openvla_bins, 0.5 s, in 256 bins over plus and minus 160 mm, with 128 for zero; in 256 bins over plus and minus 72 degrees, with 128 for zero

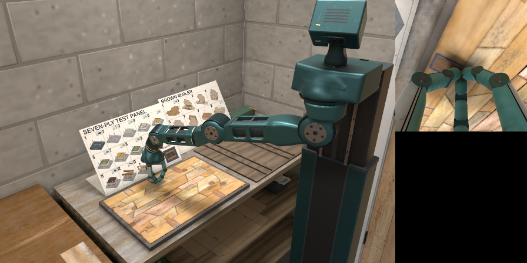R -180 207 1475, 9 92 39, 69 23 -69, 4, tips 0 -10 152, 9 5 152, -9 5 152. Base. Camera 867, -3 -90 -44

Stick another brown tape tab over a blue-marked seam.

128 128 129 129 127 129 4 128 128 128 128 128 128 129 128 128 128 128 128
